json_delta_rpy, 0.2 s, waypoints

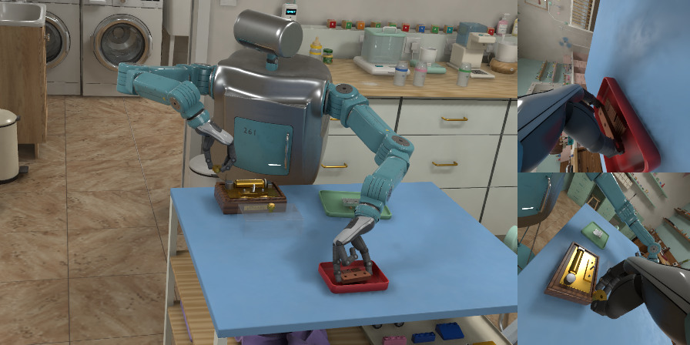R 525 -48 939, 0 0 -100, -16 99 0, 19, tips 15 28 125, 24 61 125, 6 63 125. L 765 382 824, 44 36 -82, -64 77 0, 50, tips 15 -4 125, 16 -93 127, 7 -45 63. Base. Camera 2238 413 1680, -90 -18 -39, -23 97 9

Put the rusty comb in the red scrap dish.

{"right": {"position": {"x": -0.1, "y": 0.0, "z": 0.2}, "grip": 0.04, "thumb": {"thumb_x": -0.3, "thumb_y": 11.2, "thumb_z": -2.6}, "index": {"index_x": -1.5, "index_y": -4.3, "index_z": -0.6}, "middle": {"middle_x": 0.7, "middle_y": -6.0, "middle_z": -2.0}}, "left": {"position": {"x": 0.0, "y": 0.0, "z": -4.0}, "rotation": {"roll": 0.0, "pitch": -0.1, "yaw": -0.1}, "grip": 0.37, "thumb": {"thumb_x": 1.0, "thumb_y": -24.2, "thumb_z": -1.1}, "index": {"index_x": 0.8, "index_y": 21.4, "index_z": 1.8}, "middle": {"middle_x": 0.0, "middle_y": 0.9, "middle_z": -0.1}}, "base": {"forward": -0.1, "left": 0.0, "turn_left": 0.0}}
